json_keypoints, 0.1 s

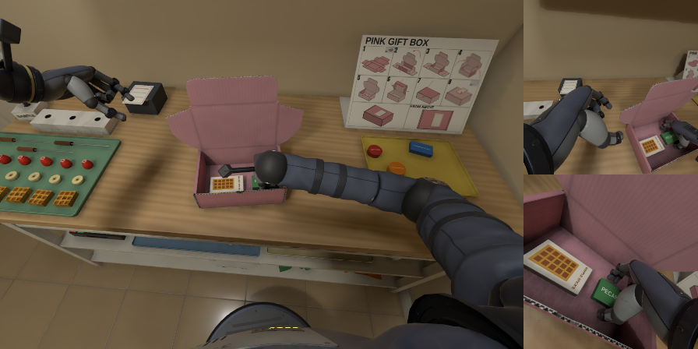R 517 -64 22, -1 0 -100, 100 -5 -1, 62, tips 15 8 125, 24 85 126, 6 85 125, -10 41 63, -22 39 58. L 577 230 283, -4 -65 -76, -100 6 1, 33, tips 15 -14 125, 15 -79 125, 6 -44 75, -10 -40 66, -22 -39 59. Base. Head -8 54. Camera 123 -10 601, 58 -8 -81, -14 -99 0
{"right": {"points": [517.5, -63.7, 141.9, 475.8, -61.6, 22.2, 557.6, -66.0, 21.6], "thumb": [15.0, 8.1, 124.6], "index": [23.7, 84.7, 125.6], "middle": [6.4, 85.2, 125.3], "ring": [-9.8, 41.0, 62.7], "little": [-21.9, 39.3, 58.3]}, "left": {"points": [582.5, 307.3, 374.7, 550.9, 231.4, 283.4, 603.7, 228.1, 283.1], "thumb": [15.0, -13.8, 124.6], "index": [15.0, -79.5, 125.3], "middle": [6.1, -43.9, 74.7], "ring": [-9.8, -40.4, 66.1], "little": [-21.6, -38.8, 59.3]}, "base": [0.0, 0.0, 0.000], "head": [-0.140, 0.944]}

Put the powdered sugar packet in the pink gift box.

{"right": {"points": [517.6, -63.6, 146.3, 476.0, -61.5, 26.6, 557.5, -66.0, 26.0], "thumb": [15.1, 8.4, 124.6], "index": [23.7, 84.3, 125.6], "middle": [6.4, 85.4, 125.3], "ring": [-9.8, 41.0, 64.7], "little": [-21.2, 39.3, 59.1]}, "left": {"points": [582.5, 307.2, 374.7, 551.0, 231.3, 283.4, 603.5, 228.0, 283.1], "thumb": [15.1, -13.5, 124.4], "index": [15.0, -79.4, 125.4], "middle": [6.0, -43.9, 74.3], "ring": [-9.8, -40.4, 65.7], "little": [-21.2, -39.3, 59.0]}}
